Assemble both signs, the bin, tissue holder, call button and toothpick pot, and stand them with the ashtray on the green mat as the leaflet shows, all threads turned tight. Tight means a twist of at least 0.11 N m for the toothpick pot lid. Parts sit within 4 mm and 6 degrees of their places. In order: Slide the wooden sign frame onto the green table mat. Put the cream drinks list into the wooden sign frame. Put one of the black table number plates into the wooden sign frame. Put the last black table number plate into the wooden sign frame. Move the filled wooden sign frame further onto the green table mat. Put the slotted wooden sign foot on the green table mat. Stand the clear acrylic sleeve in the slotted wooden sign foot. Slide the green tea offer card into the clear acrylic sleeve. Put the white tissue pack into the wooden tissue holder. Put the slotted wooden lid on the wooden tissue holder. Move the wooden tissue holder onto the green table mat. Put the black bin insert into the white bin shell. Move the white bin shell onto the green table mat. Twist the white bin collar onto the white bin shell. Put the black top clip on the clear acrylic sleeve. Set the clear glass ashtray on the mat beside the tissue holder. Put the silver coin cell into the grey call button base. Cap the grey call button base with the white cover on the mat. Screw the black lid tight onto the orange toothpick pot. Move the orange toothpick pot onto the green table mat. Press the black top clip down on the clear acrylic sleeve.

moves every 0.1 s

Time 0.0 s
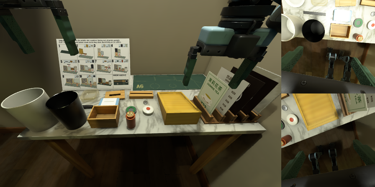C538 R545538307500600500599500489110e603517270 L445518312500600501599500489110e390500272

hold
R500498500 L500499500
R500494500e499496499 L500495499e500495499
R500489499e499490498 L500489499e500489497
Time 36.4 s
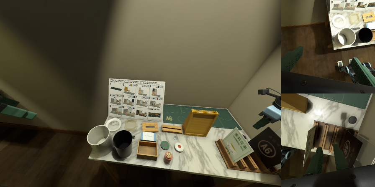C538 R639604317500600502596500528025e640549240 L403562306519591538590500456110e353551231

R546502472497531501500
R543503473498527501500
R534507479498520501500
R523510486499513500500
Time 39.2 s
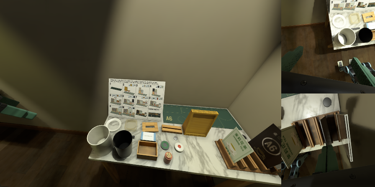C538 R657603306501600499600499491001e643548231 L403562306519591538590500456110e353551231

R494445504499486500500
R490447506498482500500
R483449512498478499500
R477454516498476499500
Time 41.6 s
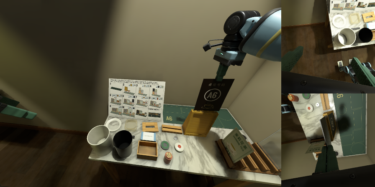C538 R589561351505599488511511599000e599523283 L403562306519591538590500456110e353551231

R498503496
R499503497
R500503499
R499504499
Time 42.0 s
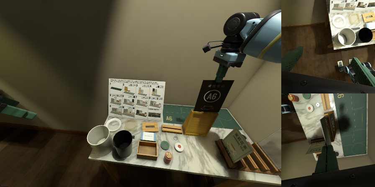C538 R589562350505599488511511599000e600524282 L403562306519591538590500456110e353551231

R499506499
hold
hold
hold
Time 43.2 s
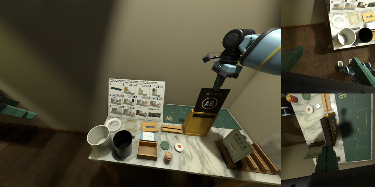C538 R591573349500599487511513599000e605530281 L403561306519591538590500456110e353551231

R499542495e514518495
R499545494e513521495
R500548494e511522496
R500546494e509520496
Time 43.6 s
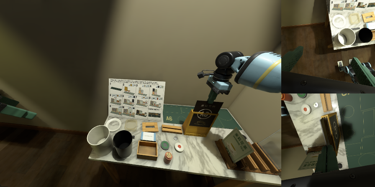C538 R591595346500599487511513599000e611538279 L403561306519591538590500456110e353550231

R500542495e506518497
R499531496
R499523497
R500515498
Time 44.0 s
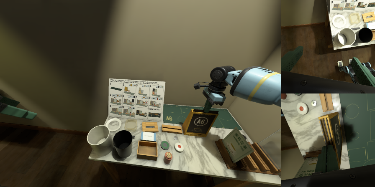C538 R590608345500599487511513599000e613545278 L403562306519591538590500456110e353551231

R500507499
hold
hold
R500500500500500500514
R500500500500500500513
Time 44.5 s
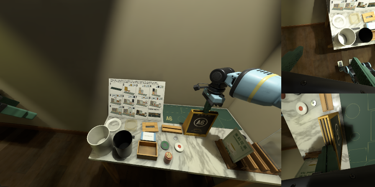C538 R590609345500599487511513599005e613546278 L403562306519591538590500456110e353551231

hold
hold
R500500501
R500495502502500500500
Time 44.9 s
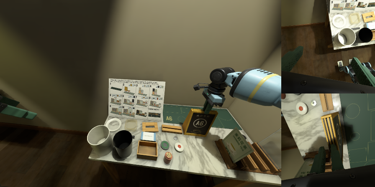C538 R590609345500599487511513599013e613546278 L403562306519591538590500456110e353551231

R501489503504500500524
R501488503506500499500
R500493502506500499500
R500502501506500500500
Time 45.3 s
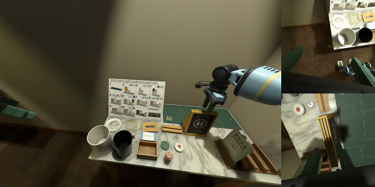C538 R591605346500600494511506599037e616544276 L403562306519591538590500456110e353551231

R500508501505499500500
R500507501
hold
R500500500
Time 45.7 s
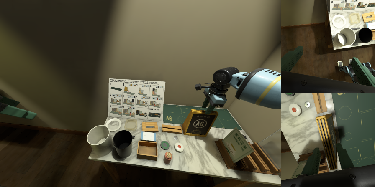C538 R591607346501600499510501599037e617545274 L403562306519591538590500456110e353551231

hold
R500502500
R500507500
R500512500
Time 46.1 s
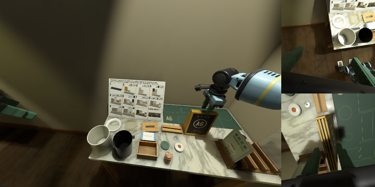C538 R591609346501600499510501599037e617546275 L403562306519591538590500456110e353551231

R500513500
R500511500
hold
hold
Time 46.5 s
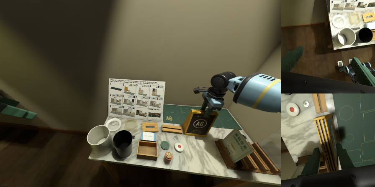C538 R591613346501600499510501599037e617548275 L403562306519591538590500456110e353551231

R500500500500500500463
hold
hold
hold
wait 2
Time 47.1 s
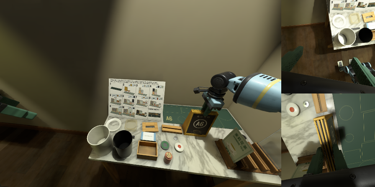C538 R591613346501600499510501599022e617548275 L403562306519591538590500456110e353551231

R500491499e501492499
R498481497500501500500
R493470491501502500500
R487469481501502500500
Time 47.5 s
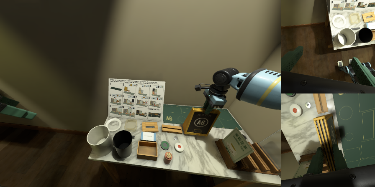C538 R589606344501600499512501599022e618544273 L403561306519591538590500456110e353550231

R481474471500503500500
R477482464500504500500
R475490461500503500500e513494485
R476495462499503500500e511493486
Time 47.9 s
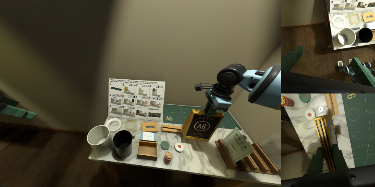C538 R580598330501600500517500599022e624540267 L403561306519591538590500456110e353550231

R481501470
R487504480500502501500
R493505490
R498501497
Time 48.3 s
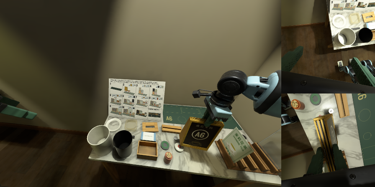C538 R575600320500600500520500598022e627540264 L403562306519591538590500456110e353551231

hold
hold
B503499501
B514499504
B530499509
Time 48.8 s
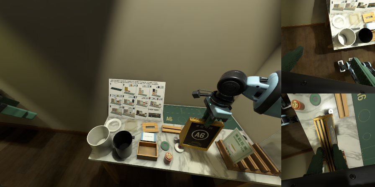C538 R575599321500600500520500598022e627540265 L403561306519590538590500456110e353551232

B544499513
B554498516
B557498518
B556499517
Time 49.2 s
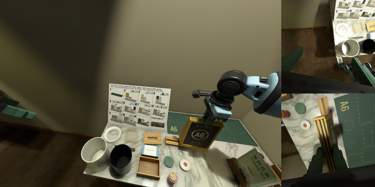C539 R575600320500600499520500598022e627540263 L403562306519591538590500456110e353550230

B549499515
B538499511
B523499507
hold
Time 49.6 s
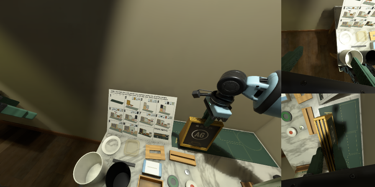C539 R575600320500600499520501598022e627540262 L403562305519591537590500456110e353550229

hold
hold
hold
hold
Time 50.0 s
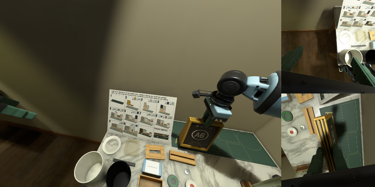C538 R575600321500600500519500598022e627540265 L403562306519591538590500456110e353551231

hold
R500498499
hold
hold
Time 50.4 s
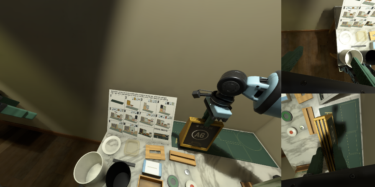C538 R575600320500600500519500598022e627540264 L403562306519591538590500456110e353551231

hold
R500501511
R500502524
R499504537
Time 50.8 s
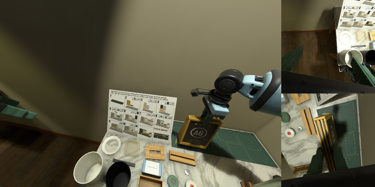C538 R575600325500600499519501598022e624541267 L403562306519591538590500456110e353551231

R499506547
R500507551e469504530
R500509548e467504529
R500512536e473506522
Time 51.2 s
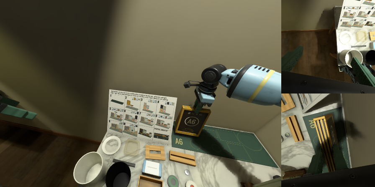C538 R574604346500600499519501598022e612543279 L403562306519591538590500456110e353550231

R500515521500500499500
R501510509
hold
hold
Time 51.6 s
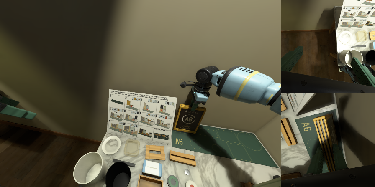C538 R574608351501600499519501598022e607545282 L403561306519591538590500456110e353550231

hold
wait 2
R499498500
hold
hold
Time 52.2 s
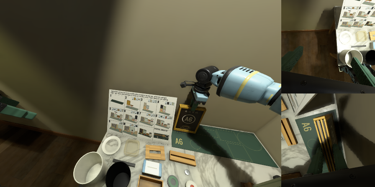C538 R574608351501600499519501598022e607545282 L403561306519591538590500456110e353550231

hold
R500502500
R500506500
R500508500
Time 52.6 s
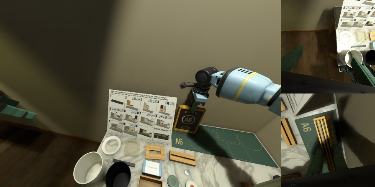C538 R574610351501600499519501598022e607546283 L403561306519591538590500456110e353550231

R500507499
hold
hold
hold
R500501500500500500515
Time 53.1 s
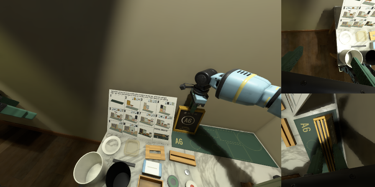C538 R574612351501600499519500598022e607547283 L403561306519591538590500456110e353551231

R500501500500500500513
hold
hold
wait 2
R500498500
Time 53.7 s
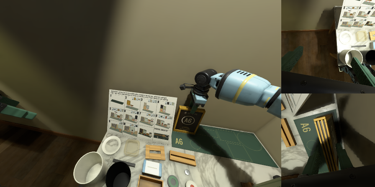C538 R574612351501600499519501598035e607547283 L403562306519591538590500456110e353550231

R500489499
R499480497500500500529
R495478487
R490484475
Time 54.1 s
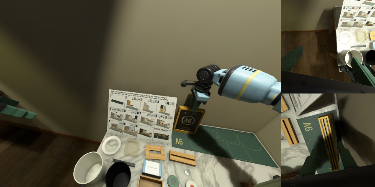C538 R573605349501600499519500598052e609544281 L403561306519591538590500456110e353550231

R487494463e520491484
R484504455
R483511452499501500500
R483517452
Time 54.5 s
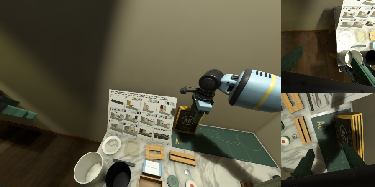C538 R567606331501600500520500598064e617543274 L403562306519591538590500456110e353551231

R484522455
R484528458e511509490
R486535463500501501500e506512494
R489540469e503517496
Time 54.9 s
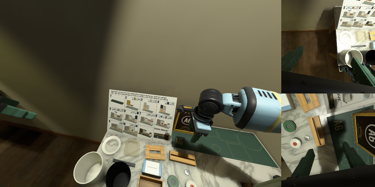C538 R561617313501600500521500598064e622547270 L403562306519591538590500456110e353551231

R491545476e500521499
R493548482
R495550488
R497548492500501500500
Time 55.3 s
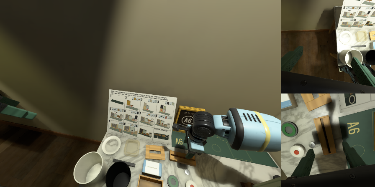C538 R558638305501600500521500598064e621557270 L403562306519591538590500456110e353551231

R499541496
R500529498
R500515499
R500505500
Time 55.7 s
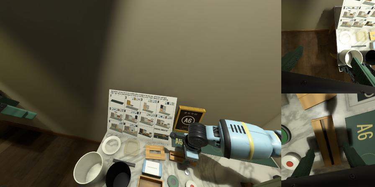C538 R557651303501600499522500598064e619564270 L403562306519591538590500456110e353551231

hold
hold
R500509500e497502502
R499518500e495506503
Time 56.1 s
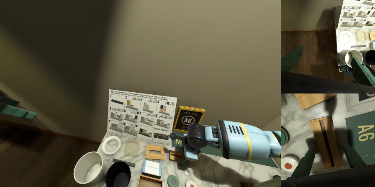C538 R557654304501600500522500598064e619565271 L403562306519591538590500456110e353551231

R499521500
R500517501
R500509500
hold
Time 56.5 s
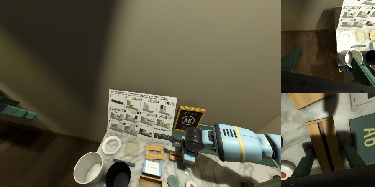C538 R557659304501600499522500598064e617568271 L403562306519591538590500456110e353551231

R500500500
R500500500500500500460
R500500500500500500460
R500500500500500500460
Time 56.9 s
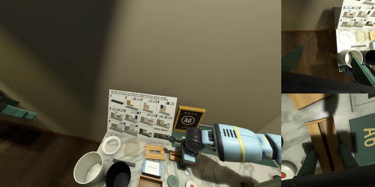C538 R557659304501600499522500598048e617568271 L403562306519591538590500456110e353551231

R500500500500500500490
R500500500500500500490
R500500500500500500490
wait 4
R503492500
R508485500
R522484500
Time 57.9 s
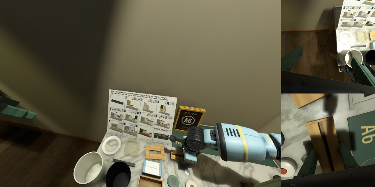C538 R559656304501600500522500598048e619566270 L403562306519591538590500456110e353551231

R536489498
R547493497
R551495498500499500500e524487472
R552497501e521488473
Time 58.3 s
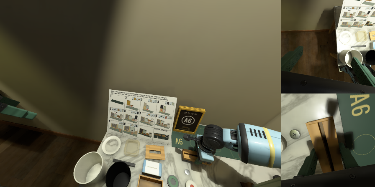C538 R577653303501600499521500598048e629561260 L403562306519591538590500456110e353551231

R551498506e516491477
R548498515
R544498524500499499500
R537498534
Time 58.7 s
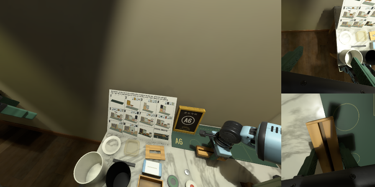C538 R597652309501600499520501598048e634559253 L403562306519591538590500456110e353551231

R529498542
R521498548
R515499549e476505532
R513500549500499499500e471507535
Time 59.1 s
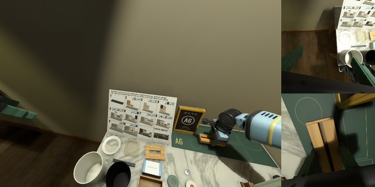C538 R607652328501600498520501598048e626561263 L403562306519591538590500456110e353551231

R512502547e468511533
R508509534e471514526
R505511521
R502508509
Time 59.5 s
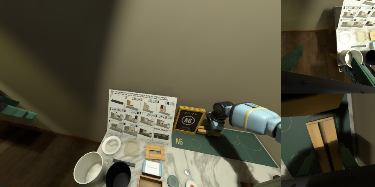C538 R611654342501600498519502598048e614566274 L403562306519591538590500456110e353551231

R500503503501500500500
hold
R500500499
R500500499
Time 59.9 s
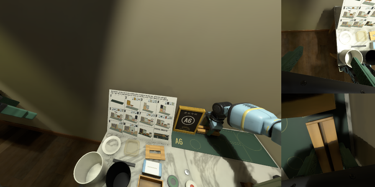C538 R611655344501600499519501598048e613567275 L403562306519591538590500456110e353551231

R500504500
R500508500
R500509500
R500506500
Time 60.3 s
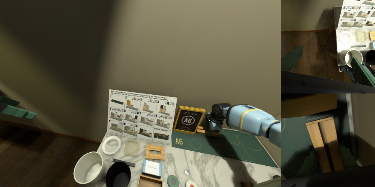C538 R611658344501600499519501598048e612569275 L403562306519591538590500456110e353551231

R500504500
hold
hold
hold
R500501500500500500514
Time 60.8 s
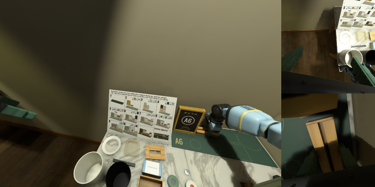C538 R611659344501600499519501598048e612569275 L403562306519591538590500456110e353551231

R500501500500500500513
hold
hold
R500493500
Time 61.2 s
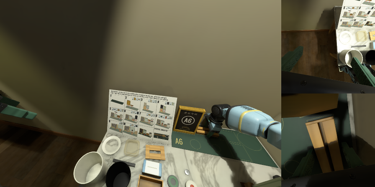C538 R611659344501600499519501598061e612569275 L403562306519591538590500456110e353551231

R500482500
R504470495500500500466
R508461486
R514458476e533470474
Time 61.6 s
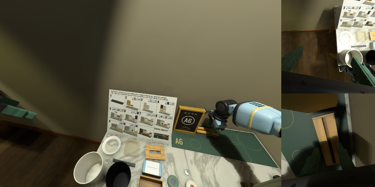C538 R613648341501600499519501598032e619562271 L403562306519591538590500456110e353551231

R519462467
R522469461499502500500
R524473458499506499500
R525476457499511498500
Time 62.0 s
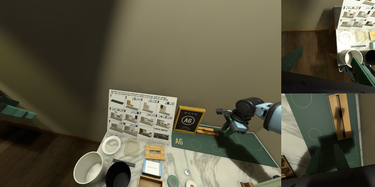C538 R622633326502600499523500597027e633552255 L403562306519591538590500456110e353551231

R526478456499518497500
R526479455500524497500
R527481455500526496500
R527482455500528495500
